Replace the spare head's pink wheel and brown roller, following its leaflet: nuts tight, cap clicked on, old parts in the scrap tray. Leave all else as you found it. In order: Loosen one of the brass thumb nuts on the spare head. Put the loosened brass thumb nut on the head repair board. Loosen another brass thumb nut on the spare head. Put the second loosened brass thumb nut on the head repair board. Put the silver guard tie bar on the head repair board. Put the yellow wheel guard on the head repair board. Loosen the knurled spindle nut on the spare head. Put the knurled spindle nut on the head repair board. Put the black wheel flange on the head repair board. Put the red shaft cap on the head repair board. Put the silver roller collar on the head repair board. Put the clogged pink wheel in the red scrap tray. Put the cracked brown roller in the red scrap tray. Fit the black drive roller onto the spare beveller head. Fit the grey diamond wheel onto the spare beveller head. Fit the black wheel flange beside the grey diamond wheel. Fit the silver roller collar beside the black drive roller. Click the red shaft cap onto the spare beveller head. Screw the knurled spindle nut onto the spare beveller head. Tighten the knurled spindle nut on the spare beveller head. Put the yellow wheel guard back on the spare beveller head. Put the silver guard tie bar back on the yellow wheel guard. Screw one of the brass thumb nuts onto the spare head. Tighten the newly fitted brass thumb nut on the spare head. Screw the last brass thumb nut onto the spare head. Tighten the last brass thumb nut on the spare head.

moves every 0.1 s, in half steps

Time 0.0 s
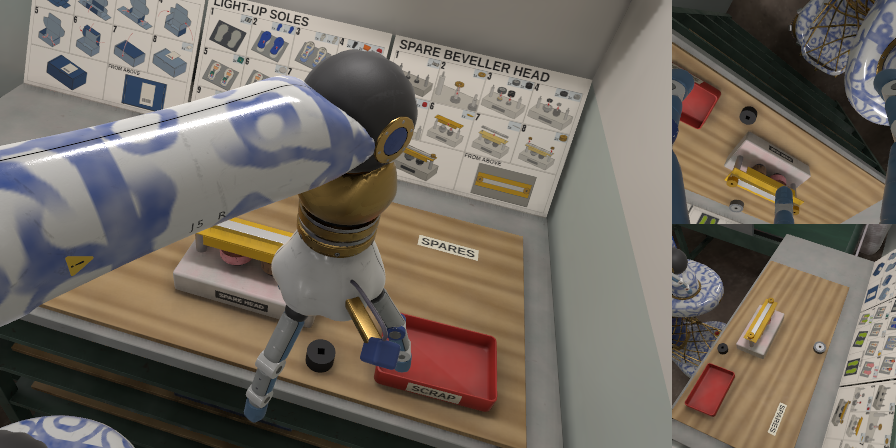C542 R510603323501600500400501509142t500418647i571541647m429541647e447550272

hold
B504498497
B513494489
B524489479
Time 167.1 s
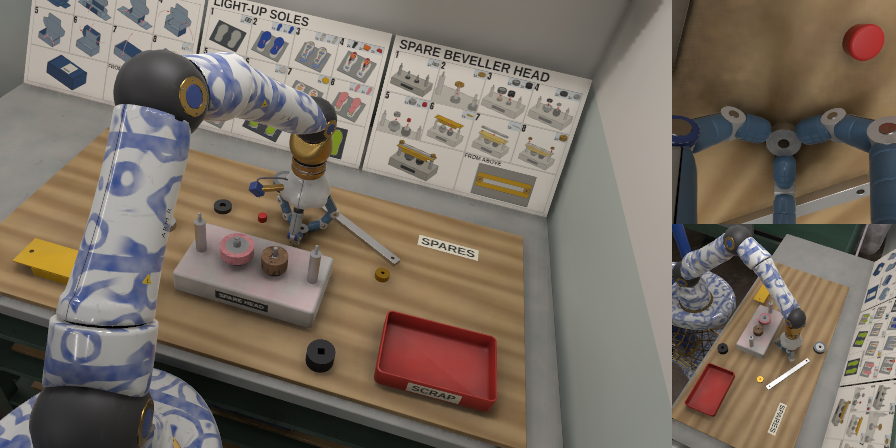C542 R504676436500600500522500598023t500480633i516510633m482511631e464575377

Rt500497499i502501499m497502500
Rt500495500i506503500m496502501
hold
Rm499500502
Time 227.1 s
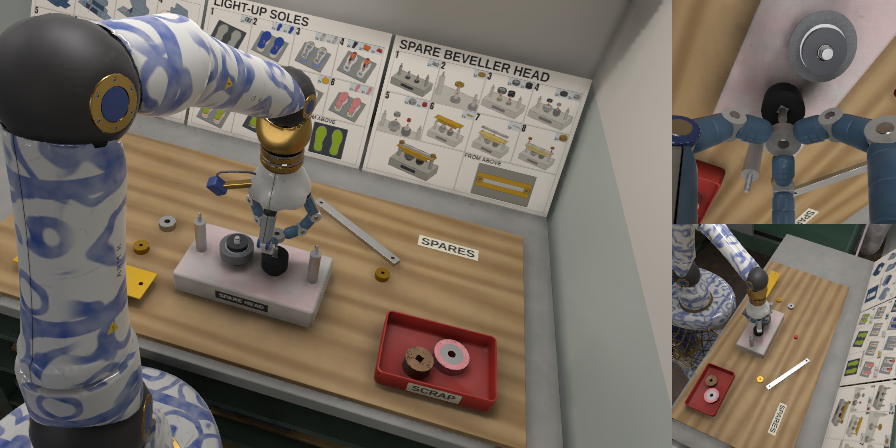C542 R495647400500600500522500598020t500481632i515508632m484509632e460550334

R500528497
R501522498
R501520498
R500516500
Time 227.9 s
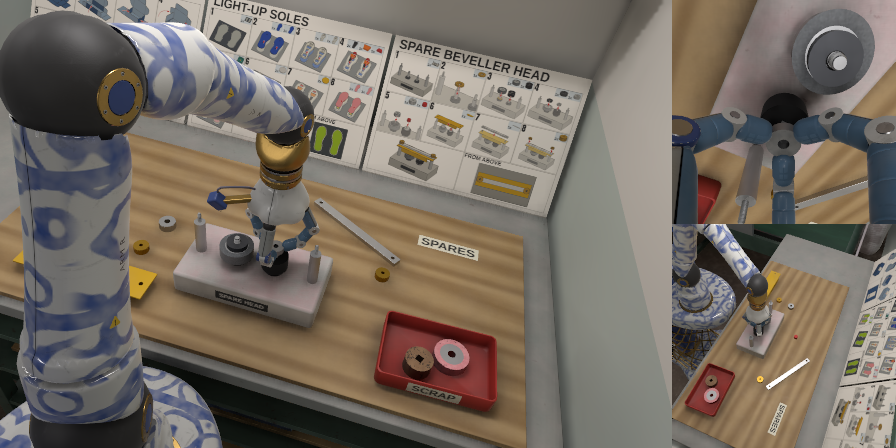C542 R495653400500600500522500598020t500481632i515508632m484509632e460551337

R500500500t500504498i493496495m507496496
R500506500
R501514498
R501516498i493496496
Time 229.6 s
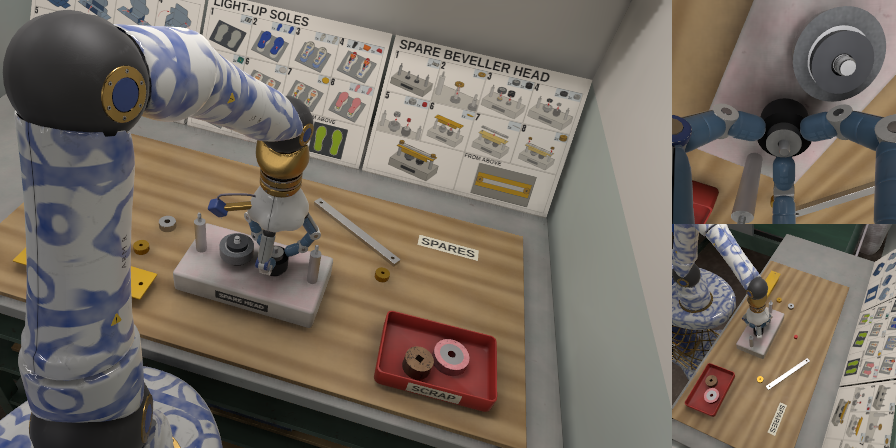C542 R495656400500600500522500598033t500475632i521512632m479512632e460551339

Ri503502501
R500494500
R500482500i499499501
R499470504t500504501i496498500m502499501
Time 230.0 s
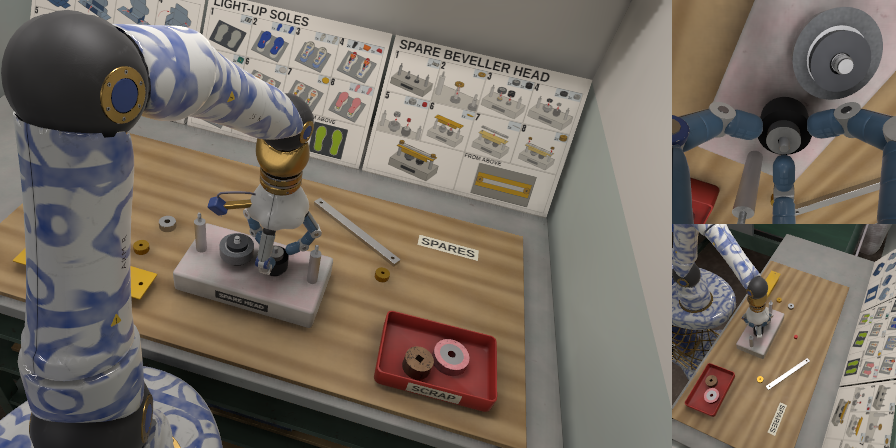C542 R495655400500600500522500598036t500474632i524514633m479512632e460551338

R497464510t500504499i496498498m503498499
R493470526t500502500i498499499m501499500
R490482542t500501499i497498499m502499499
R486498562t500503498i494496497m506497497
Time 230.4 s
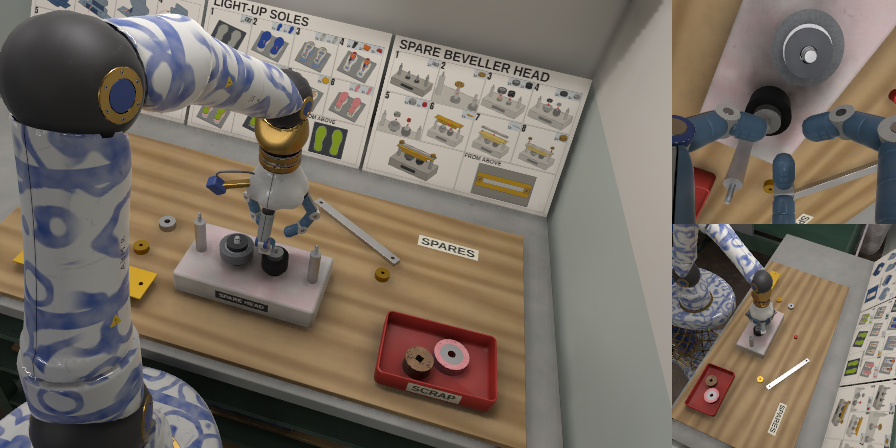C542 R494649405500600500522500598030t500477632i520512632m481511632e460551339

R483512578t500499500i499499500m501500500
R482526585t500503499i496498498m504498498
R480536588500502500500t500499502i502502502m497502502
R481544587
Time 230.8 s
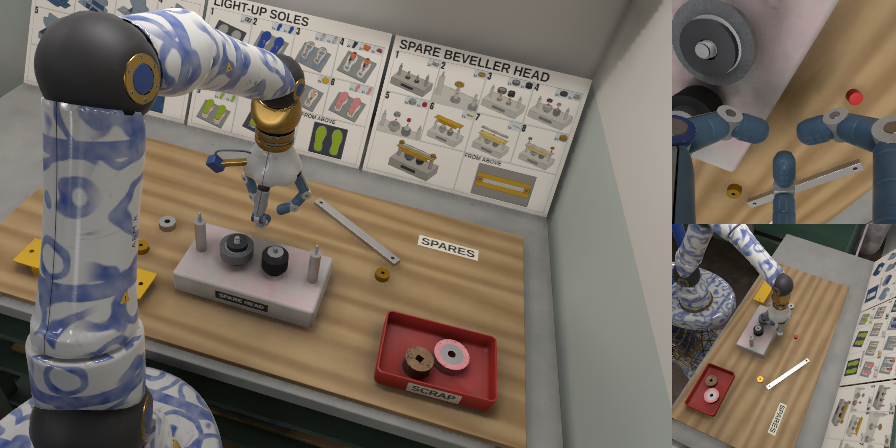C542 R489653422500600499522501597023t500479631i517510631m484510630e458558355

R482548582
R484548571e491546563
R487544558
R490538542
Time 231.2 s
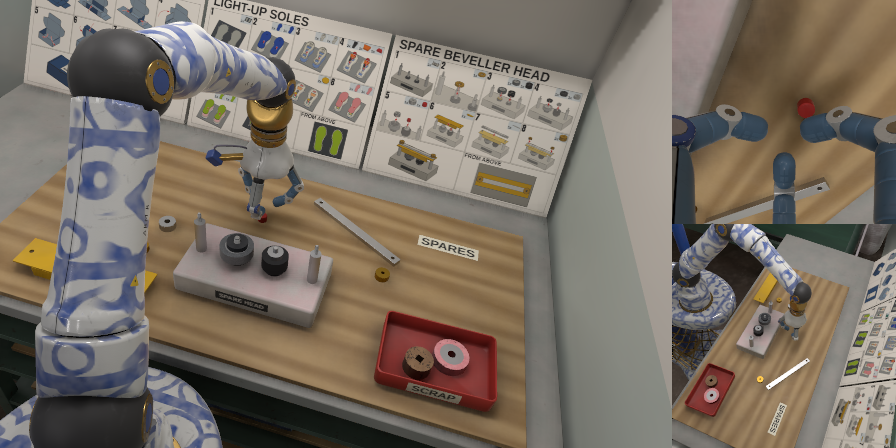C542 R486663437500600498523502597028t500478633i519511632m481511632e457568369

R495530527
R497520513
R499510504
hold
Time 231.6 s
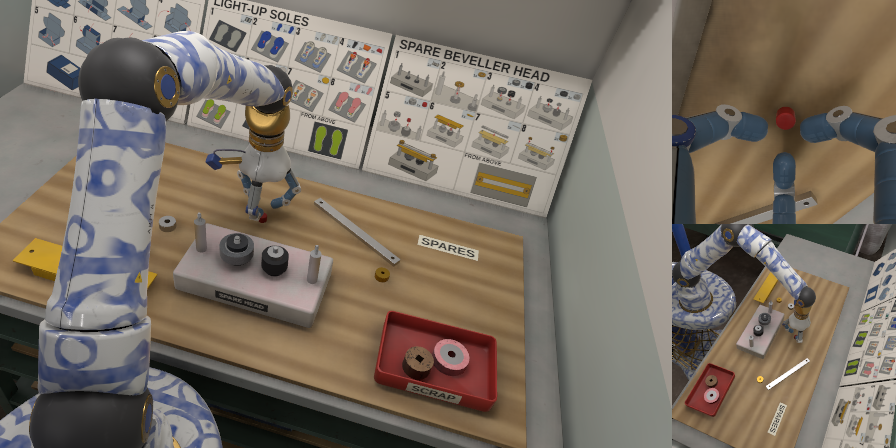C542 R485668441500600499523501597028t500478633i519511632m481511632e457571373

R500500500
hold
R500506500
R499516502501498498500
R499524502
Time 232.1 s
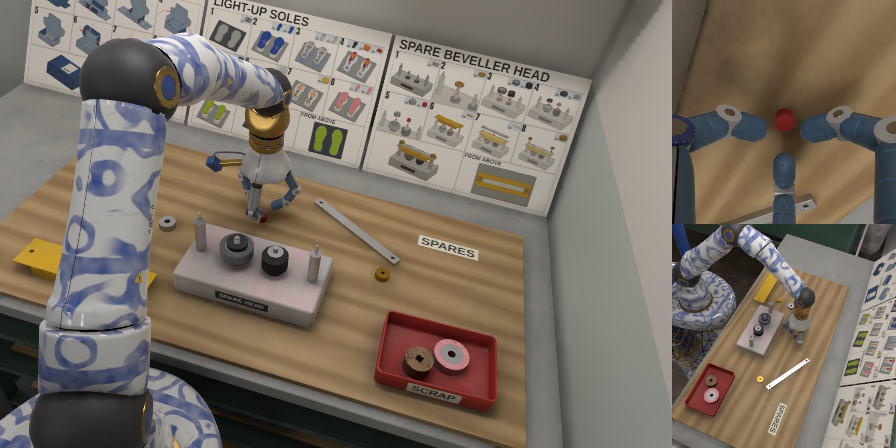C542 R485670441500600500522500597028t500478633i519511632m481511632e457572373

R499524502
R500520500
R500516500
R500512500
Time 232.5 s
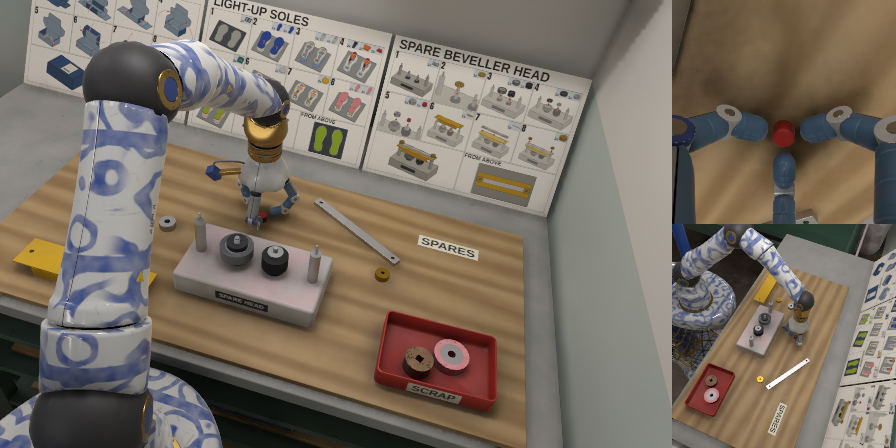C542 R485674441500600500522500598028t500478633i519511632m481511632e457573375

hold
hold
Rt500504500i498498500m502499500
Rt500506500i496497500m504498500
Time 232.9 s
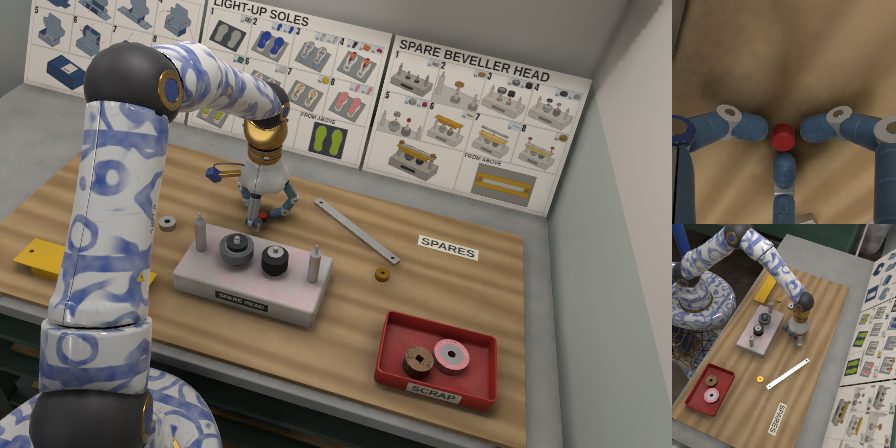C542 R485675441500600500522500598028t500478633i519511632m481511632e457573375

hold
Rt500504500i496498500m504497500
Rt500504500i496498500m504497500
Rt500504500i496498500m504497500
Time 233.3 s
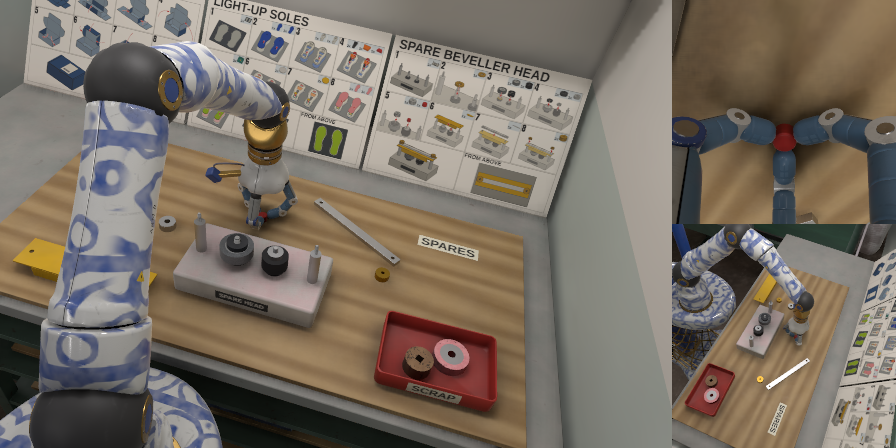C542 R485675441500600500522500598017t500484633i515508632m485509632e457573375

Rt500499500i496498500m499500500
Rt500507494i490494492m510494492
Rt500516487i480488481m521488481
Rt500518486i479488479m523487479
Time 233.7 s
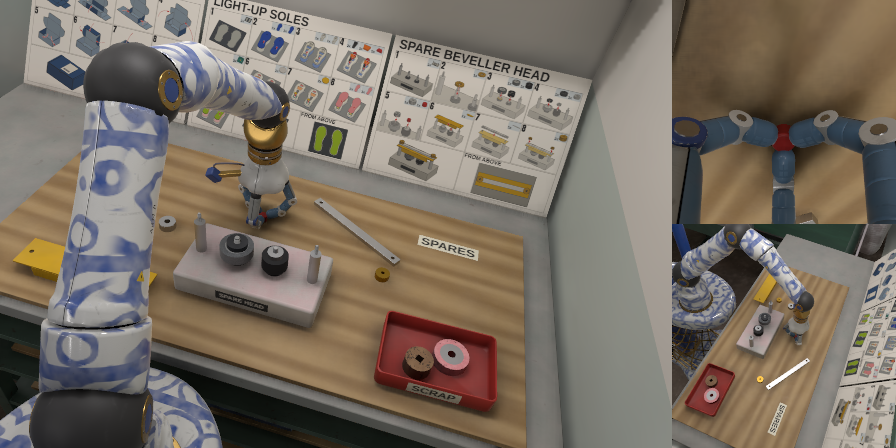C542 R485675441500600500522500598012t500486632i511507632m487507631e457573375

Rt500515489i482490484m520489484
hold
hold
R500486497
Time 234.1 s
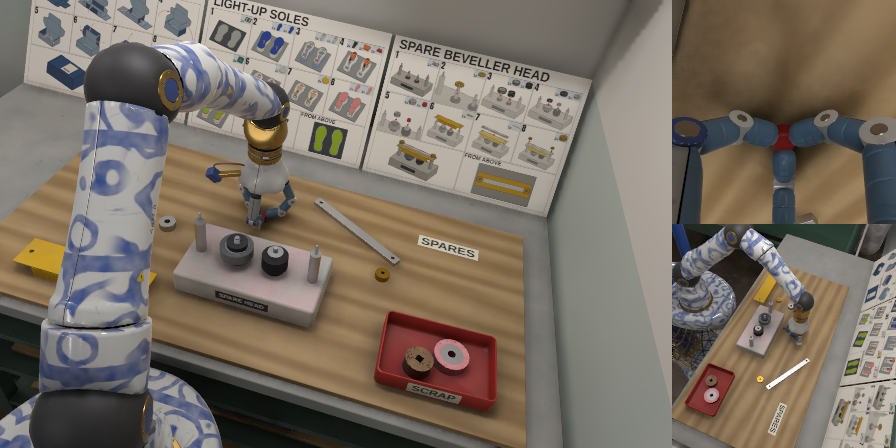C542 R485675441500600500522500598012t500486632i512506632m487507631e457573375

R501470493
R505456478
R510450461
R514446441
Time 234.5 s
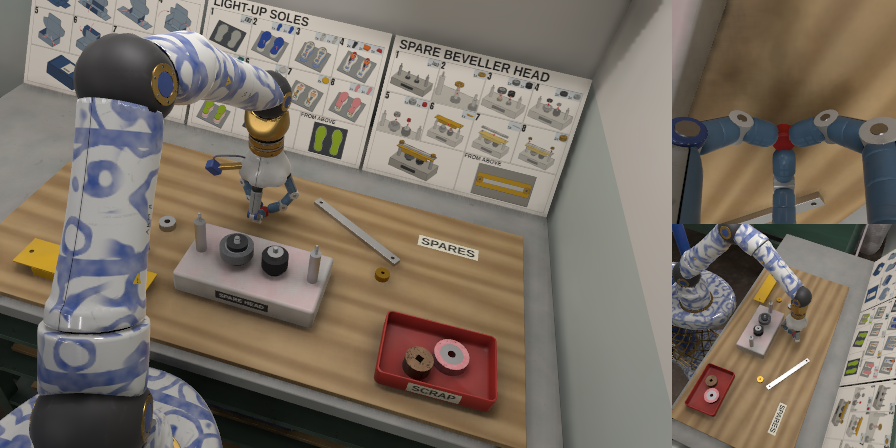C542 R486667437500600500522500598012t500486632i512506632m487507632e457568369

R517444425t500517487i479489480m521487480
R519444416t500519485i477487477m524486477
R520446412t500521483i475486474m526485474
R520452412499500502500
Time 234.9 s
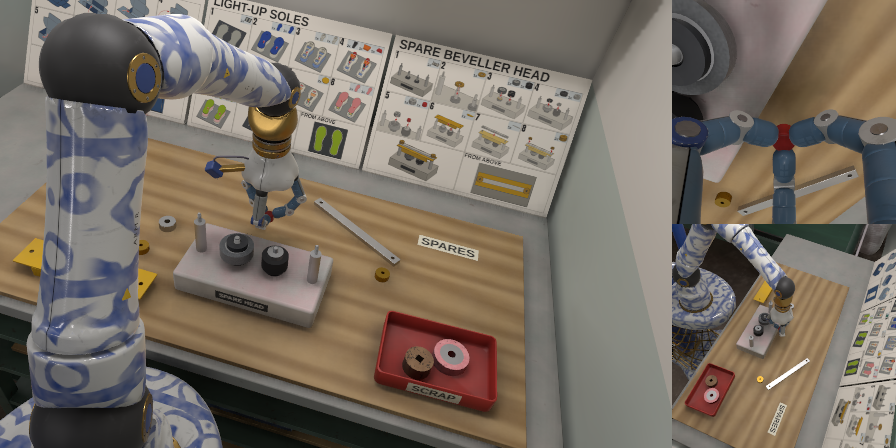C542 R490655420500600501522499598012t500486632i512507632m487508632e458557353

R519456416
R519462426
R515470436
R512478452
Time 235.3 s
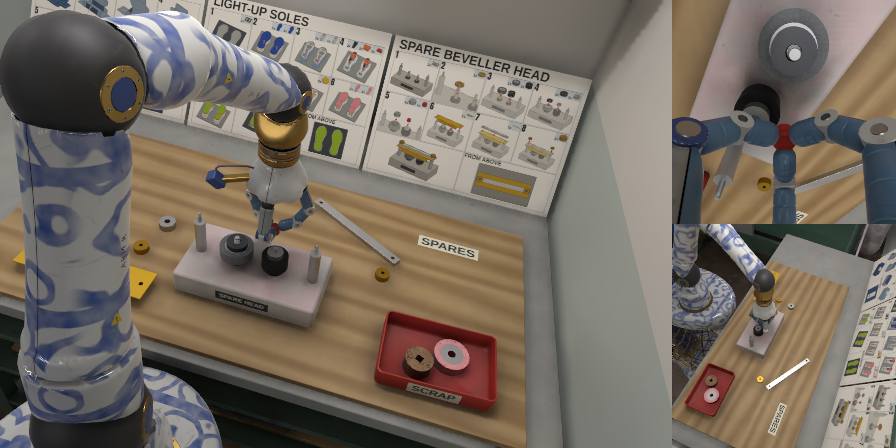C542 R494647405500600501522499598012t500487632i512507632m488508632e460551337

R509484465
R504492483t500519484i475487476m524485476
Rt500516487i479489481m520486481
Rt500514488i481490483m518487483
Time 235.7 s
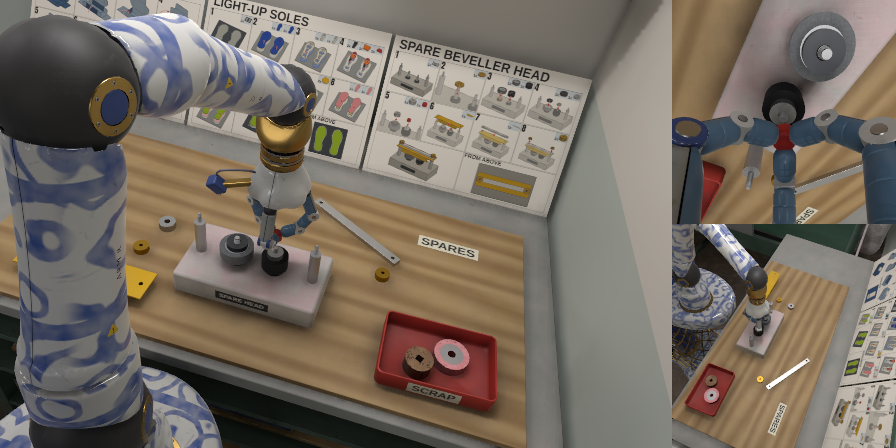C542 R495645400500600501522499598012t500486632i512506632m487508632e461550333

hold
hold
R501510498
R503522497498500499500
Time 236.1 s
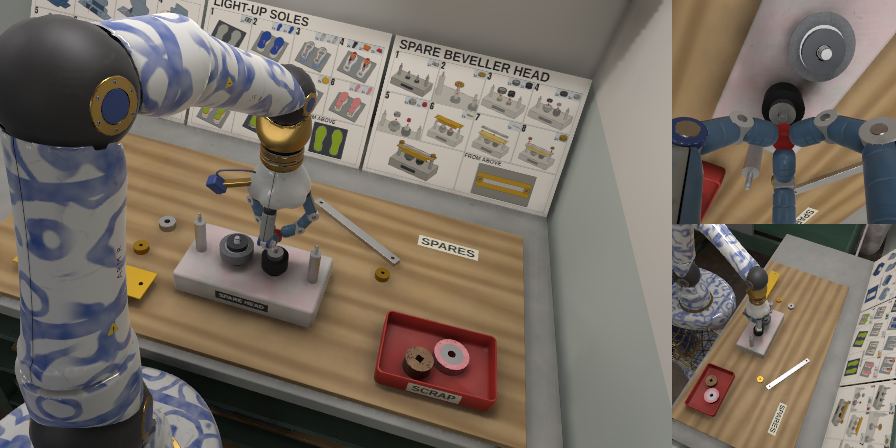C542 R495645400500600500522500598012t500486632i512506632m487507632e461550334

R501524498
R500518500
R500516500
R500514500
